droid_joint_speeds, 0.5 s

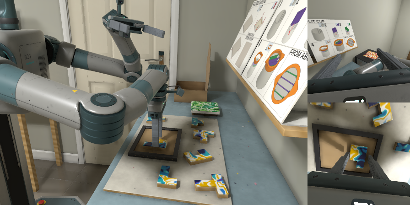R joints 77 25 -79 99 -101 97 83, 602 -83 54, 1 0 -100, -19 -98 0, 67. L joints 69 16 -36 132 -132 75 43, 557 -86 459, 55 -83 -13, -82 -56 13, 128. Torso joints 649. Base. Camera 587 -885 492, 0 94 -34, 100 0 0

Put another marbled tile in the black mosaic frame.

[0.07, 0.30, 0.01, -0.07, -0.24, -0.19, -0.53, 0.28, 0.00, 0.00, 0.00, 0.00, 0.00, 0.00, 0.00, 0.00, 0.000, 0.000, 0.000, 0.000]
